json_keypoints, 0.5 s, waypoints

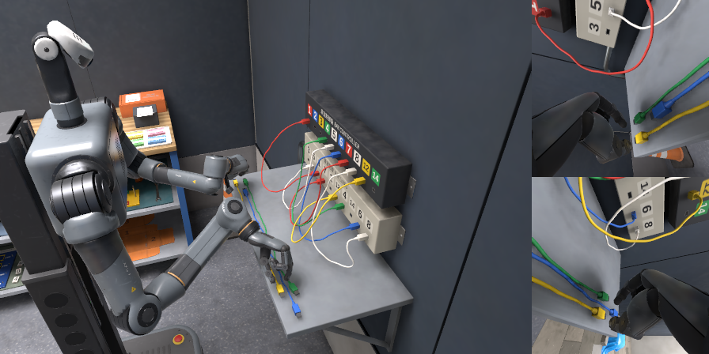R 488 -251 53, -6 -61 -79, 93 -31 18, 11, tips 17 27 124, 25 65 125, 6 44 75, -13 40 67. L 487 293 54, -7 63 -78, -93 -32 -18, 11, tips 17 -27 123, 25 -65 125, 6 -44 75, -13 -40 67. Base. Camera 276 -961 870, 21 81 -55, 96 -28 -4
{"right": {"points": [495.0, -177.9, 148.0, 474.0, -246.5, 50.6, 502.6, -256.1, 56.0], "thumb": [16.7, 27.2, 123.8], "index": [25.1, 64.9, 125.0], "middle": [5.6, 43.9, 74.8], "ring": [-13.1, 40.5, 66.8]}, "left": {"points": [495.2, 217.9, 147.7, 473.0, 288.0, 51.6, 501.7, 298.0, 57.3], "thumb": [17.0, -27.2, 123.5], "index": [25.2, -65.2, 125.1], "middle": [5.6, -44.0, 74.7], "ring": [-13.1, -39.9, 66.9]}, "base": [0.0, 0.0, 0.000]}

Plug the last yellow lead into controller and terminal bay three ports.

{"right": {"points": [493.2, -175.2, 113.0, 474.7, -245.3, 16.1, 503.3, -254.4, 22.0], "thumb": [16.7, 27.3, 123.8], "index": [25.0, 65.3, 125.0], "middle": [5.6, 44.1, 75.0], "ring": [-13.3, 40.4, 66.1]}, "left": {"points": [490.7, 220.6, 113.8, 471.7, 291.4, 17.6, 501.0, 300.3, 23.4], "thumb": [17.1, -27.2, 123.8], "index": [25.1, -65.8, 125.3], "middle": [5.6, -43.7, 74.2], "ring": [-13.3, -39.9, 67.0]}}
